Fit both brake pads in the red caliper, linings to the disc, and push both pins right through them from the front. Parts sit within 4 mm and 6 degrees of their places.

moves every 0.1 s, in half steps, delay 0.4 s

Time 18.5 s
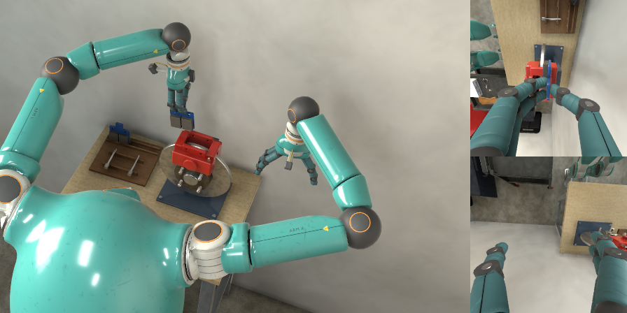C549 R568816503500600500402500522126t500425646i512574647m488574647e596774435 L501811551511599496532500595000t500509645i512491646m488492647e425772532

hold
R500500500 L500498500
hold
hold
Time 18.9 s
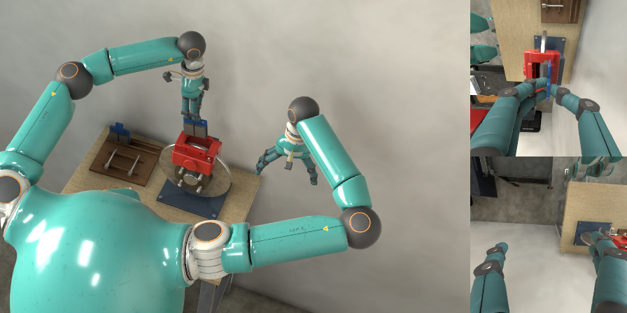C549 R568816503500600500402500522126t500425646i512574647m488574647e596774435 L509814548511599496532500595000t500509645i512491646m488492647e432773530

L503500496
L506502494
L508502493499502498500
L508502493
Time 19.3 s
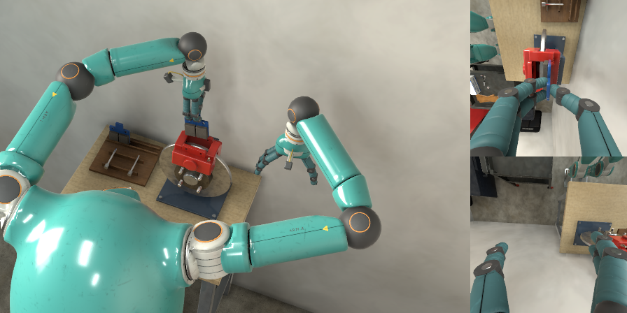C549 R568816503500600500402500522126t500425646i512574647m488574647e596774435 L509814548512599496532500595000t500509645i512491646m488492647e432773530

L507502492
L507502492
L505504497
L503506501
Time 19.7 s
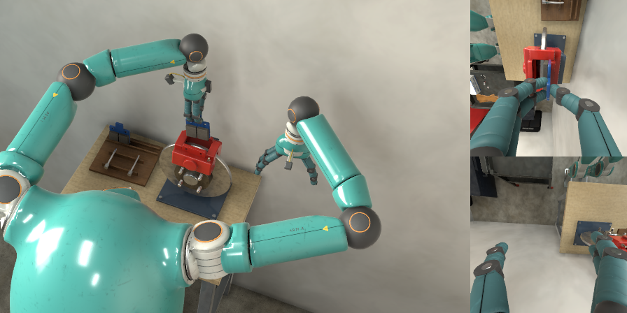C549 R568816503500600500402500522126t500425646i512574647m488574647e596774435 L510815547512599495533500594000t500509645i512491646m488492647e433773530

L502506504502500504500
L501506502502500508500
L503506501502500508500
L504508500503500505500
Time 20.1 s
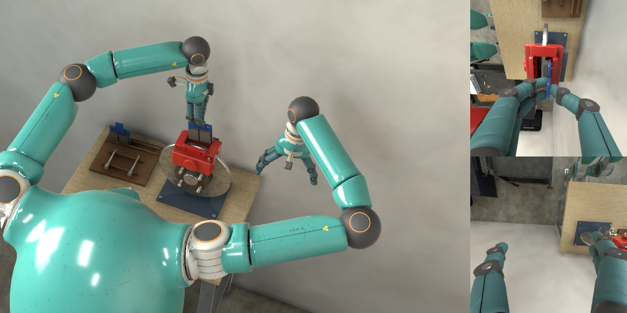C549 R568816503500600500402500522126t500425646i512574647m488574647e596774435 L512816546512599495533500594000t500509645i512491646m488492647e434774529

L504506500502500504500
hold
L500498500501500502500
hold
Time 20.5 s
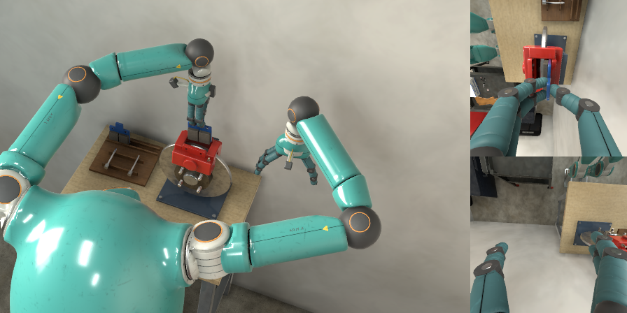C549 R568816503500600500402500522126t500425646i512574647m488574647e596774435 L512818546508600496533501594000t500509645i512491646m488492647e437774528

hold
L502506499501500502500
L504512498502500504500
L506520499501500506500
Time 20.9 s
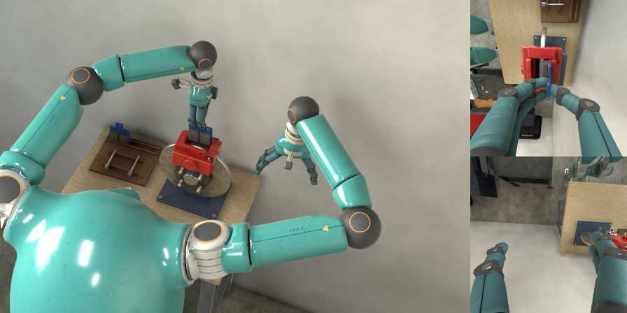C549 R568816503500600500402500522126t500425646i512574647m488574647e596774435 L513819546506600498533500594000t500509645i512491646m488492647e438774527

L506524499502500508500
L504528498
L502530499t500489495i500512495
L500530500
